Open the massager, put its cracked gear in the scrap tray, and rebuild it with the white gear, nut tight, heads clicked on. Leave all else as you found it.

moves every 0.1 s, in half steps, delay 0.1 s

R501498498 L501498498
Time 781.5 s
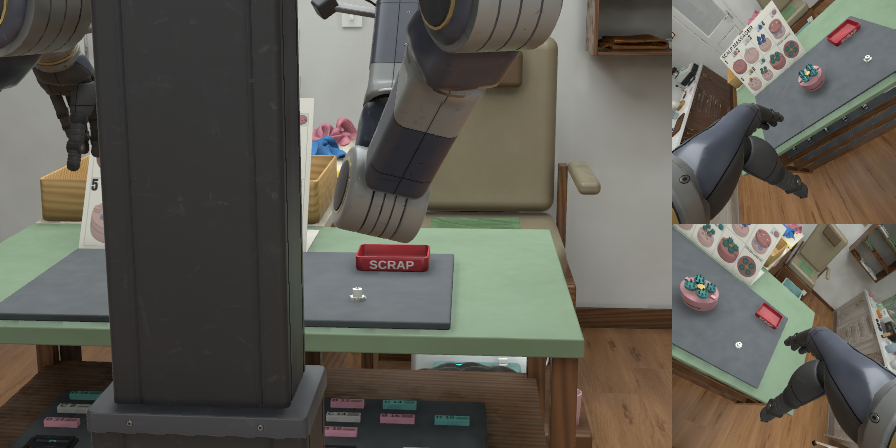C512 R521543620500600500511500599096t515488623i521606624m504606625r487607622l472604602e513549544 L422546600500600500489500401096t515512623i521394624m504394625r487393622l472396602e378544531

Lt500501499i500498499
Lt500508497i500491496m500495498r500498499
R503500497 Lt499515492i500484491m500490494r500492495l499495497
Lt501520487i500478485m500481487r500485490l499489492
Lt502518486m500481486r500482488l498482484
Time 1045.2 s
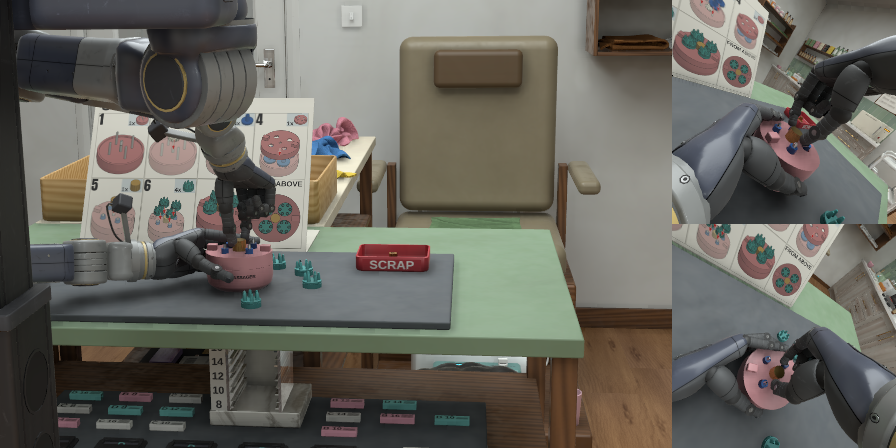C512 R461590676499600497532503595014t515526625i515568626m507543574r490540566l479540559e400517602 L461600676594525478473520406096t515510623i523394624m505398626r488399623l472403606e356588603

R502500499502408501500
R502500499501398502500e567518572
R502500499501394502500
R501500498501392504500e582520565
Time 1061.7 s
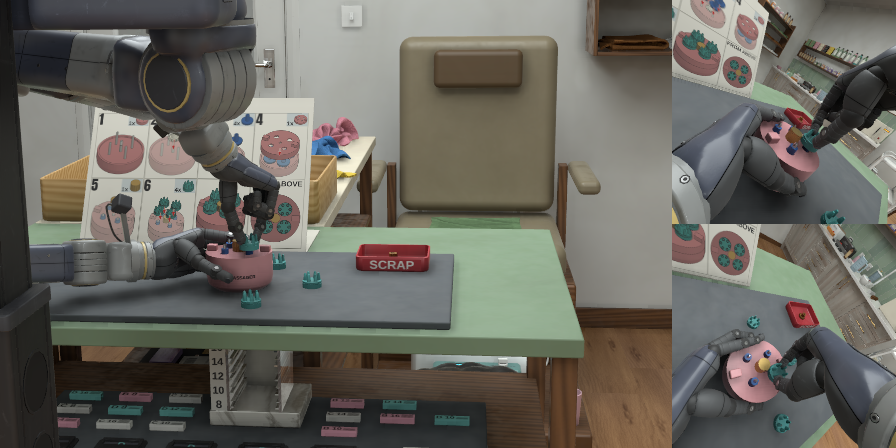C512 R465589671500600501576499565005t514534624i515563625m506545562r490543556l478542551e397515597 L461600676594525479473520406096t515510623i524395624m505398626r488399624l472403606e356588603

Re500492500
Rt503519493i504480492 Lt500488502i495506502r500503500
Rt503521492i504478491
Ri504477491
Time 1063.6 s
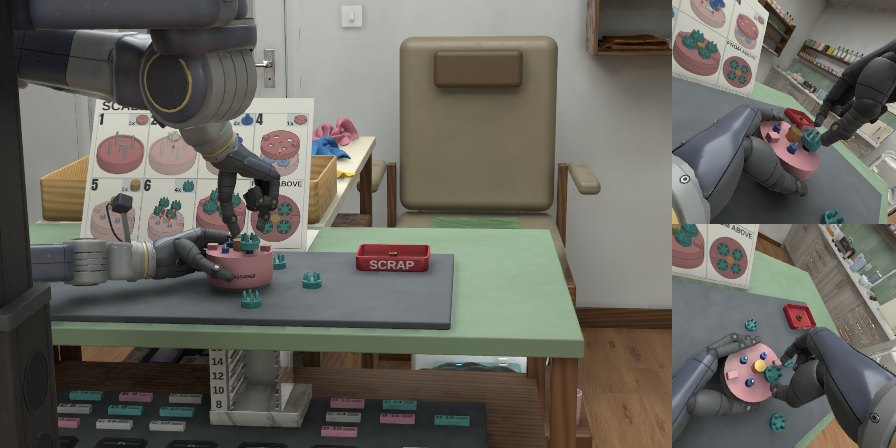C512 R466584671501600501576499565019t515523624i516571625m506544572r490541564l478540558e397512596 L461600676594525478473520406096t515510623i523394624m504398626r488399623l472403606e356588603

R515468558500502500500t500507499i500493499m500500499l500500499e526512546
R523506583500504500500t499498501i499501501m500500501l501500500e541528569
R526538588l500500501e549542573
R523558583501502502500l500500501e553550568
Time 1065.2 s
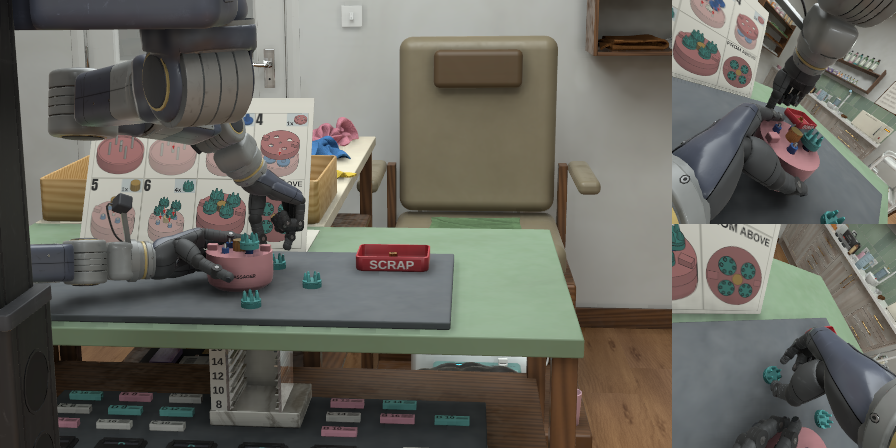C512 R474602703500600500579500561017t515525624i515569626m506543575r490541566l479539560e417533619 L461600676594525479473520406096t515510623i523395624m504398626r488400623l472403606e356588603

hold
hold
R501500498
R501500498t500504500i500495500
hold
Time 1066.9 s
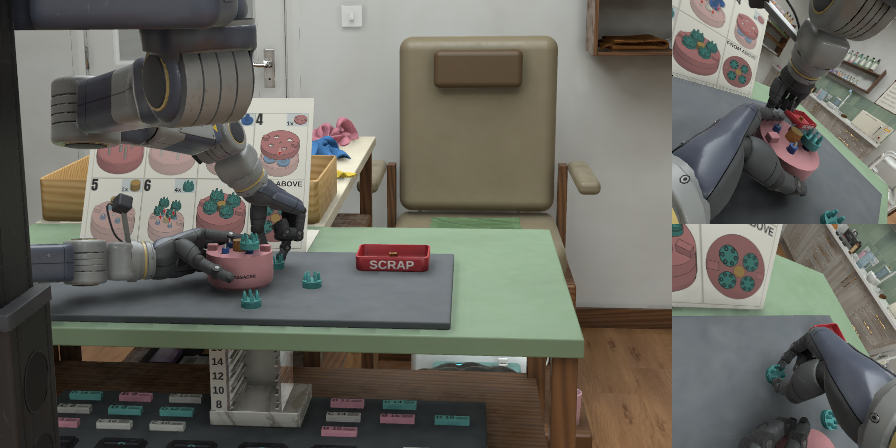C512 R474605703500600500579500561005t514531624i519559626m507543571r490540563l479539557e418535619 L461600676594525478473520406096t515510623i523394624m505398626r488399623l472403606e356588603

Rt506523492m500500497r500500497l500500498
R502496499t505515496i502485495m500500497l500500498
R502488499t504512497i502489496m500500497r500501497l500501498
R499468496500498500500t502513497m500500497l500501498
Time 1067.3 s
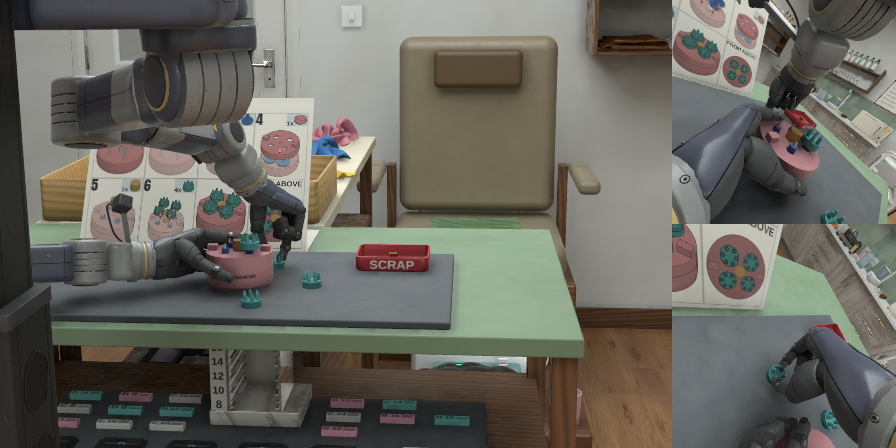C512 R474605703500600500579500561006t515530624i516559626m507543567r490540559l479540554e418535619 L461600676594525478473520406096t515510623i523394624m505398626r488399623l472403606e356588603

R495442491i502488496m500500497r499501498l500501498e487460500
R489422483501498502500t501514496m500501498r499501498
R478418469t501515496i502487496l500501499
R468428455498498501500t501516495i502485495m500501499r500501499
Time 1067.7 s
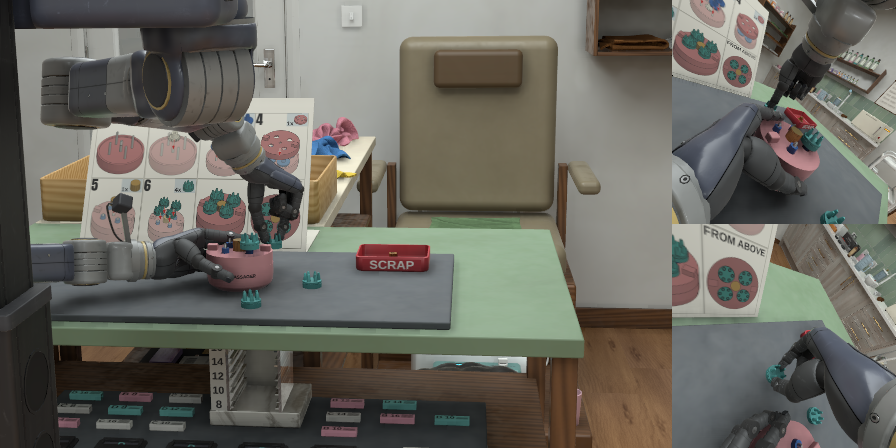C512 R473594702499600500579500562006t516530624i516560626m507544564r490542557l478541552e414527618 L461600676594525478473520406096t515510623i523394624m505398626r488399623l472403606e356588603

R460440443t502518494i503482493r500501499e450458452
R453462435t502520493i504480492e449468442
R450488429498498501500t502522492i504478491r500501500e452484437
R458514442t503524491i504476490e463500446
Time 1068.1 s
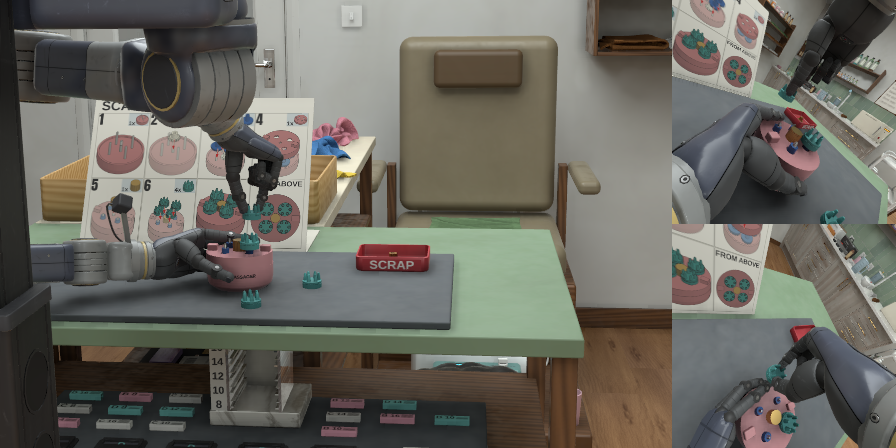C512 R464581690499600500578501563006t516531624i516560626m507545563r490543556l478542551e403518607 L461600676594525478473520406096t515510623i523394624m505398626r488399623l472403606e356588603

R475532464498498501500
R491532484
hold
hold
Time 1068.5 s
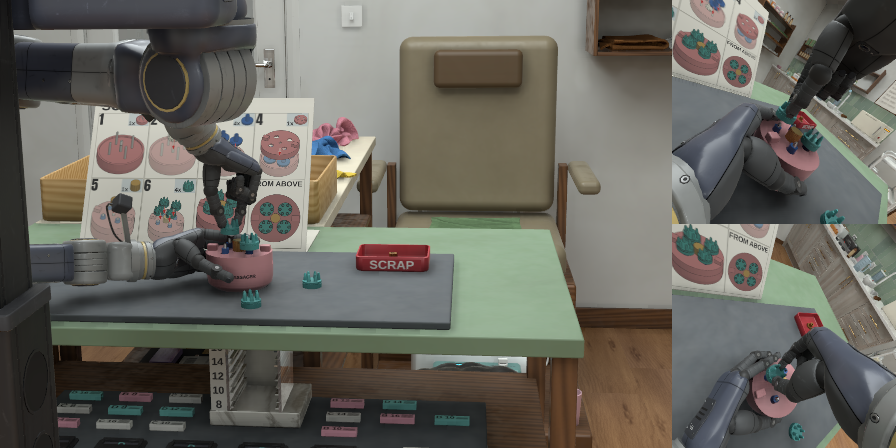C512 R458586681499600499577502564005t516532624i516560626m507545563r490543556l478542551e398520599 L461600676594525478473520406096t515510623i523394624m505398626r488399623l472403606e356588603

hold
R499500498503500497500
R497502497507500494500
R497506497
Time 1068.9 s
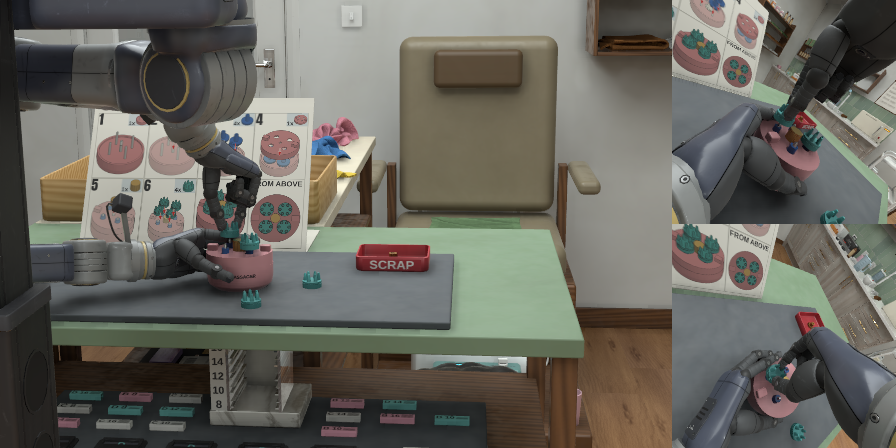C512 R458586681500600500577500564005t516532624i516560626m507545563r490543556l478542551e398521598 L461600676594525478473520406096t515510623i523394624m505398626r488399623l472403606e356588603

R501508498 Lt500489502m500513501r500504501
R502512499
R501518498
R501520498
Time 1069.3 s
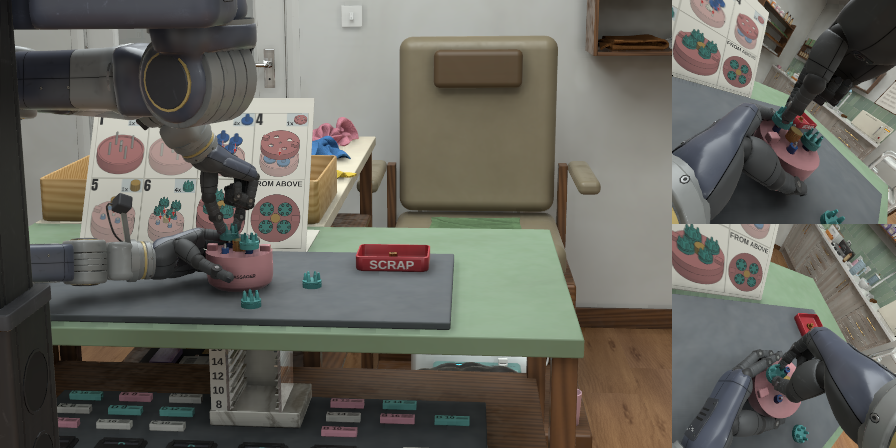C512 R457587681502600502577498564005t515532624i516560626m507545563r490543556l478542551e397523597 L461600676594525478473520406096t515510623i523394624m505398626r488399623l472403606e356588603

R499524498
hold
hold
R502508499t502522492i504475489
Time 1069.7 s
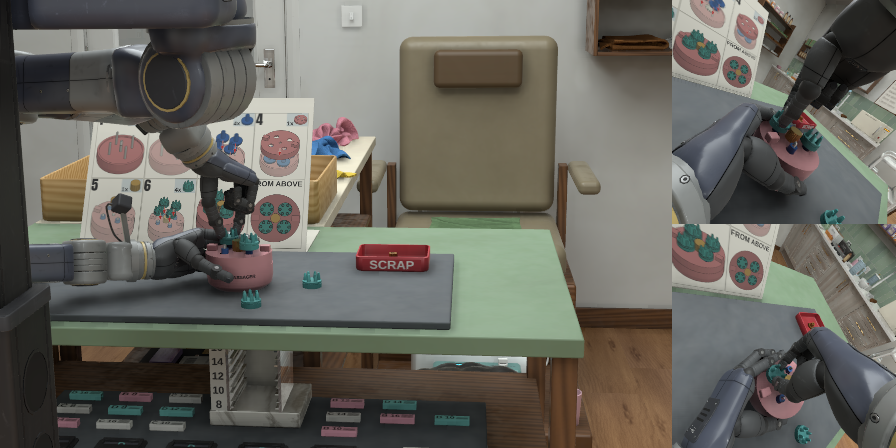C512 R457589681502600502577497564005t515532624i516560626m507545563r490543556l478542551e397524597 L461600676594525478473520406096t515510623i523394624m505397626r488399623l472403606e356588603

R502502499
R502498499
R499496498
R499496498
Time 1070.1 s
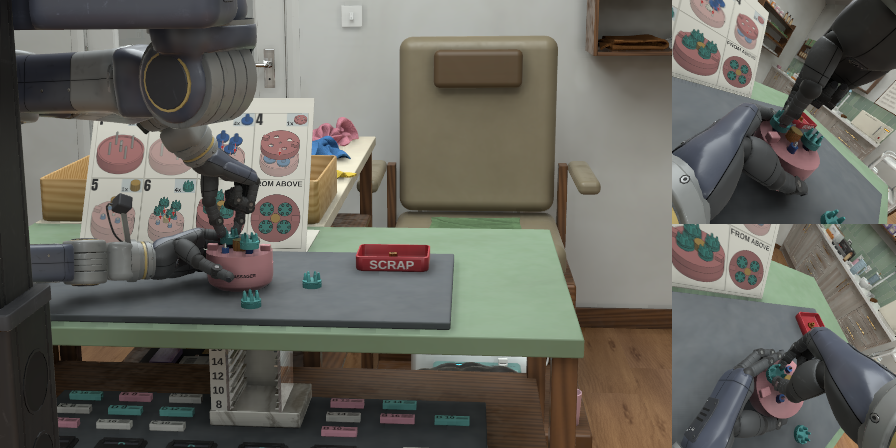C512 R457589681502600501577498564005t515532624i517560626m507545563r490543556l478542551e397524597 L461600676594525478473520406096t516510623i523394624m505398626r488399623l472403606e356588603

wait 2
R499496498t501512497i501487496
Rt500499500i500499500
Rt500498500i500501500
Rt500497500i500502500
Rt500497500i500503499 Lt498489501i496507502m500513500
Rt500493500i500509499m500500502r500499502l500499501
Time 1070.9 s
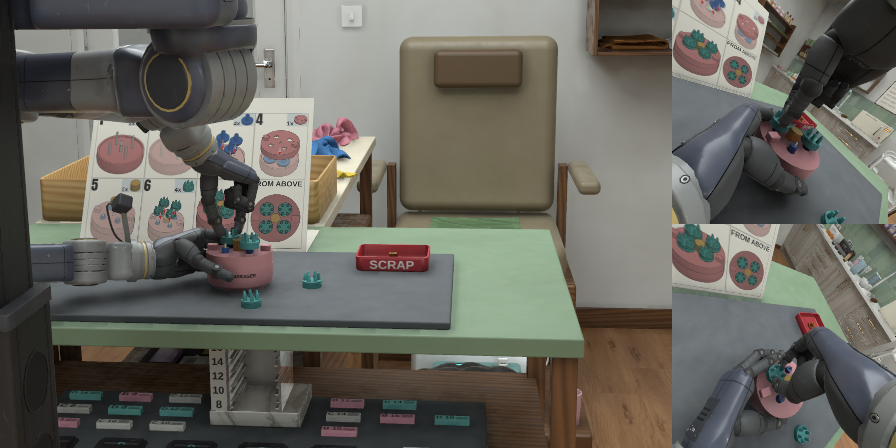C512 R457588681502600502577498564009t515529624i516563627m507545563r490543556l478542551e397524597 L461600676594525479473520406096t516510623i523394624m505398626r488399623l472403606e356588603

Rt500495500i499510499m500497504r500500504l500500503
Rt500496500i499507499m500499509r500499504l500499503
Ri499501500m500500508r500498506l501498506
Rm499501506r500498505 Lt496491501m500515500r501505501
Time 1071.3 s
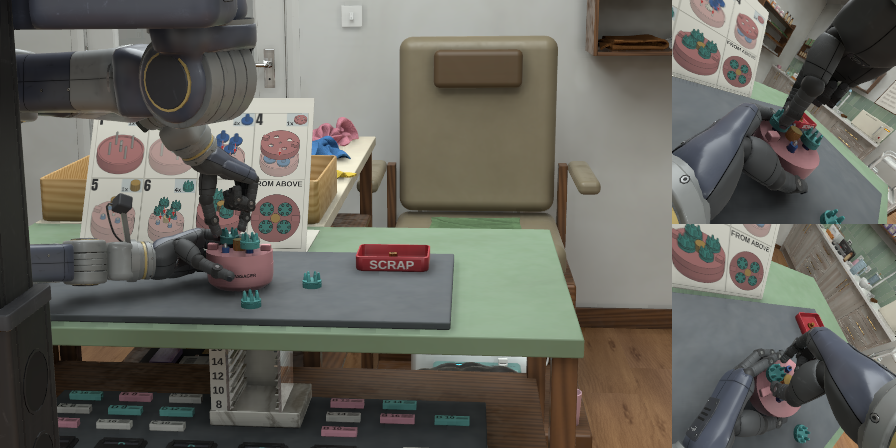C512 R457588681501600502577498564018t515524624i515572625m507542567r490542559l478541553e397524597 L461600676594525478473520406096t517508623i523393624m504397626r488398623l472403606e356588603

R501490498m499500503r500499504l500500503e501486504
R501472498m500500502r500500502l500500502
R503470497r500500502e500494500
R504484499e498528494
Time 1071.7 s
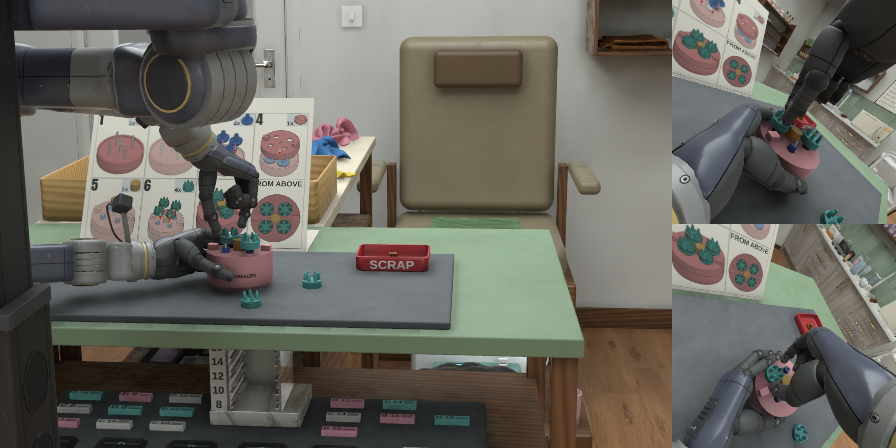C512 R457585681501600502577498564019t515523624i515571626m506543573r490541564l478540558e397521597 L461600676594525478473520406096t516509623i523393624m504397626r488398623l472403606e356588603

Re503554497
R500500500l501500501e505558496
R501492496500496500500t500501500i500498500e505544496
R506464484500484500500t501505499i501493499r500500499l501500500e495502491
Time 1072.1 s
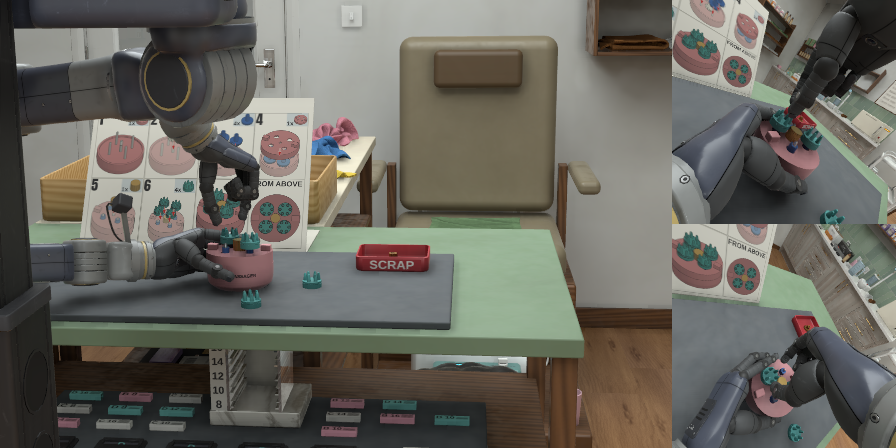C512 R457583681502600502577498564019t515523624i515571626m507543574r490540566l478539559e397530595 L461600676594525478473520406096t516509623i523393624m504397626r488398623l472403606e356588603

R513442465500474500500t500501500i500498500r500499500
R520464434499470502500i500501500 Lt495490501m500514501
R528504410499470502500i499503500r500500501e483488465
R530538405498470501500
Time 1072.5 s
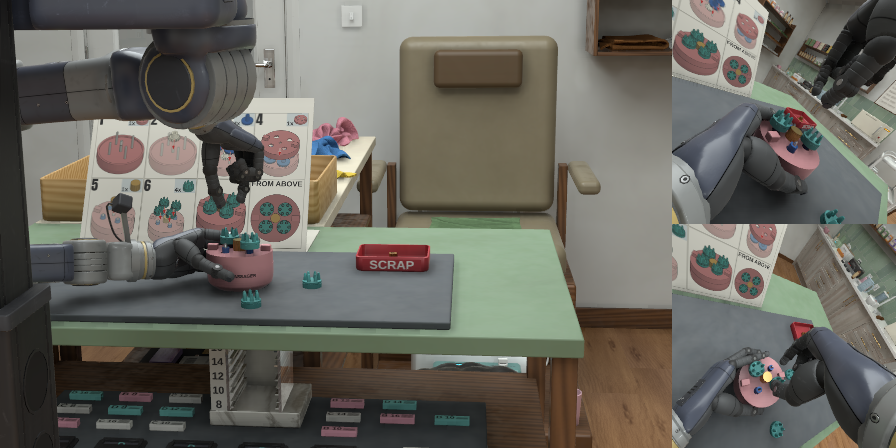C512 R459575673501600501565499576016t515525624i516568625m507543574r490540566l479539559e394526591 L461600676594525478473520406096t516509623i523393624m504397626r488398623l472403606e356588603

R529560414498468499500
R525574424498468501500
R522576435498470501500
R517568458500470500500
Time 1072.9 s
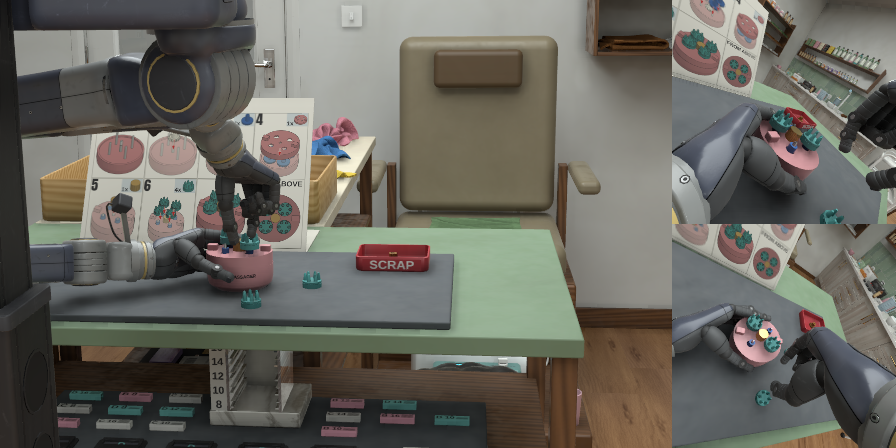C512 R465587654500600500546500589017t515524624i515569625m507544574r490540566l479539559e393533585 L461600675594525478473520406096t515509623i523393624m504397626r488398623l472403606e356588603

R508554477500472500500
R503528491501484502500
R501508498501494502500
hold
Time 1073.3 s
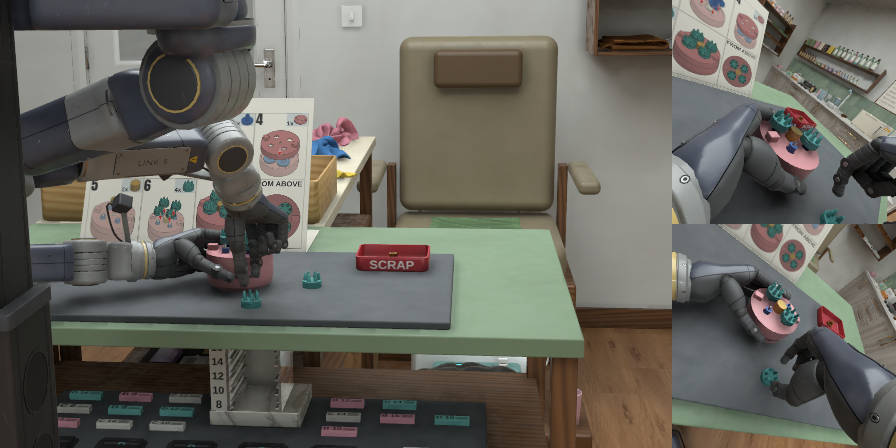C512 R467598648500600501529499596017t515524624i515569625m507544574r490540566l479539559e397546584 L461600676594525478473520406096t515509623i523393624m504397626r488398623l472403606e356588603

hold
R502516499498506501500
R504530499498510501500 Lt498490501
R501530498
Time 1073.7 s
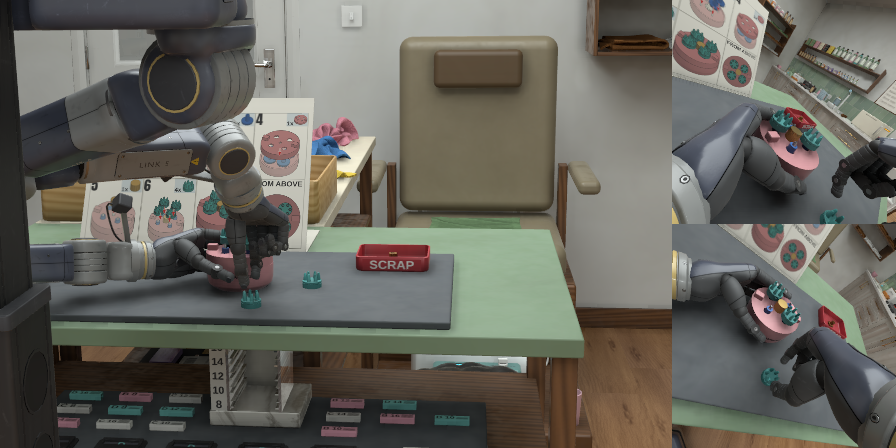C512 R468600648500600500530500595017t515524624i515569625m507544574r490540566l479539559e397547584 L461600676594525478473520406096t515509623i523393624m504397626r488398623l472403606e356588603

R501524498500502500500
hold
R502504499
hold
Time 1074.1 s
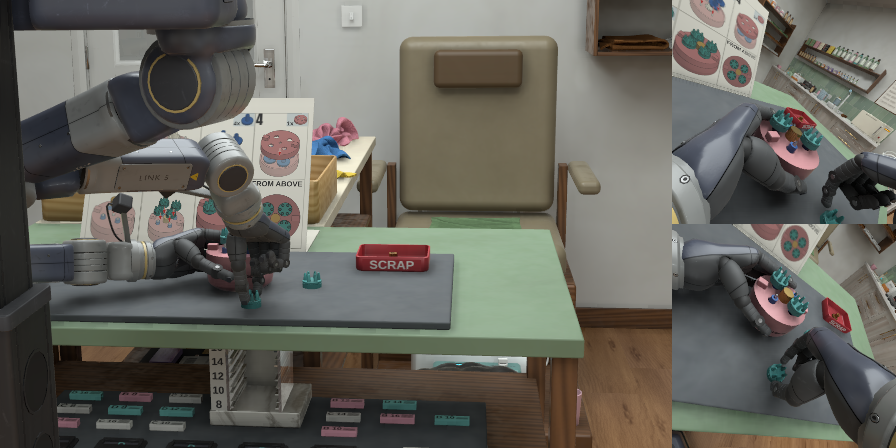C512 R468605648500600499533501595017t515524624i515569625m507544574r490540566l479539559e397549583 L461600676594525478473520406096t515508623i523393624m504397626r488398623l472403606e356588603

Rt500505500i500496500
hold
Ri500496500
Rt500504500i500496500
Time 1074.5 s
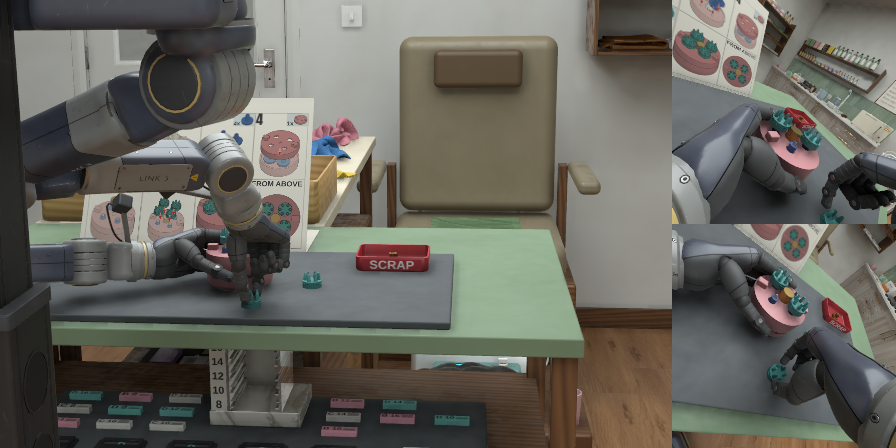C512 R468605648500600500533501595013t515527624i515567625m507544574r490540566l479539559e397549583 L461600676594525478473520406096t515508623i523393624m504397626r488398623l472403606e356588603

Rt500504500i500496500
Ri500498500
Rt500502500i500501500
Rt501508498i502491498m500500499r500500499
Rt502517494i503482494m500500497r500500497l500500497
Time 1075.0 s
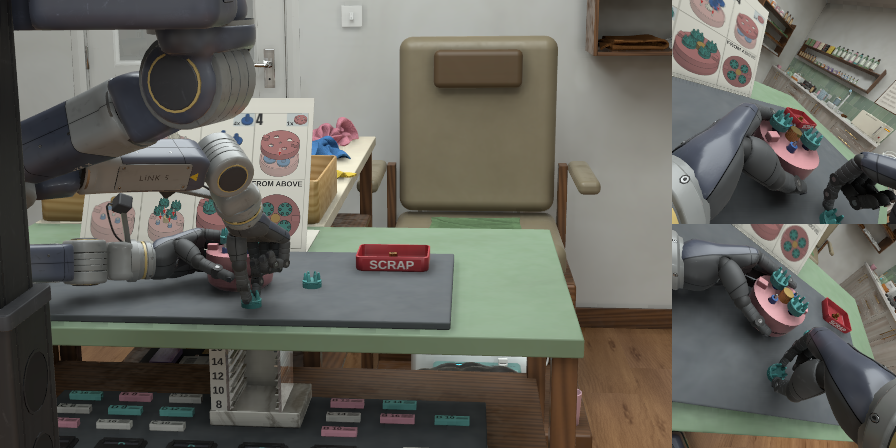C512 R468605648500600500533501595009t515530625i515565626m507544574r490540566l479539559e397549583 L461600676594525478473520406096t515508623i523393624m504397626r488398623l472403606e356588603

Rt502523491i504475490
Ri503478491m500500497r500500497
Rt502522492m500500497r500500497l500500498
Rm500500497r500500497l501500498
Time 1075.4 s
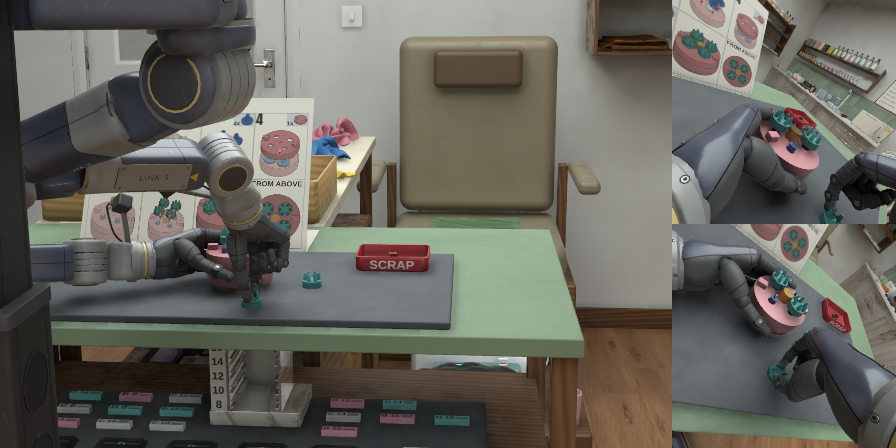C512 R468605648500600500533500595005t515533624i515562625m507544571r490540563l479539556e397549583 L461600676594525478473520406096t515508623i523393624m504397626r488398623l472403606e356588603

Rm500500497r500500497l501501498
Rm500500497r500500497l500501498
R501496498
R499488498m500500497r500501497l500500498
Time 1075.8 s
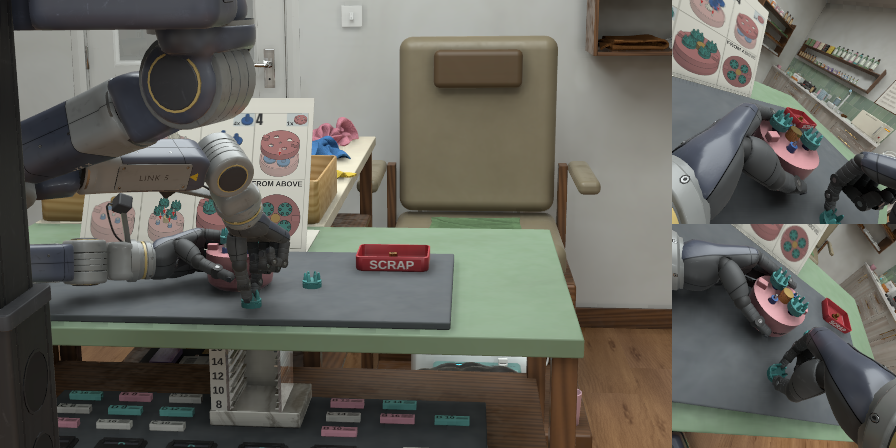C512 R468605648500600500533501595005t515533624i515562625m507544567r490540560l479540554e397549583 L461600676594525478473520406096t515508623i523393624m504397626r488398623l472403606e356588603

R501472502500492500500
R502450506500480500500m500500497l500501498e509492529
R502436512500470500500e514490546
R500428521500466500500m499501498r499501499e522488558
